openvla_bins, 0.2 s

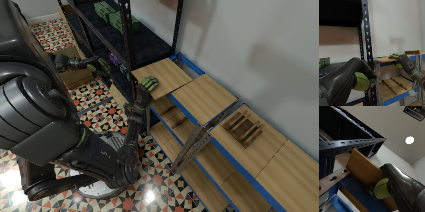R -28 -128 716, 67 -66 33, -23 -61 -76, 4, tips 16 37 123, 20 58 124, 4 53 125, -12 50 120, -27 53 108. L -276 -174 757, 73 58 36, -67 71 21, 0, tips 15 -42 123, 22 -51 125, 4 -49 125, -12 -51 122, -28 -53 110. Base. Camera 828, 5 -56 -83

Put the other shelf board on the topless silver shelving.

128 128 128 128 128 128 26 129 121 129 128 133 129 128 133 130 128 131 128 129 131 128 128 128 128 128 128 128 0 128 128 128 128 128 128 128 128 128 128 128 128 128 128 128 128 128 128
